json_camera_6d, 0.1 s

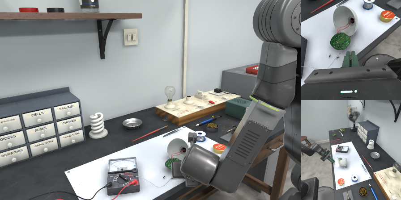R 121 250 726, 2 43 90, 100 -3 -1, 4. Camera 500, -3 -94 -33
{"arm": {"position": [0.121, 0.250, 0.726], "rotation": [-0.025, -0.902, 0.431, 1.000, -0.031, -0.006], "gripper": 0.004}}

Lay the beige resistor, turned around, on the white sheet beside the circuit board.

{"arm": {"position": [0.120, 0.253, 0.728], "rotation": [-0.027, -0.902, 0.430, 1.000, -0.030, 0.001], "gripper": 0.014}}
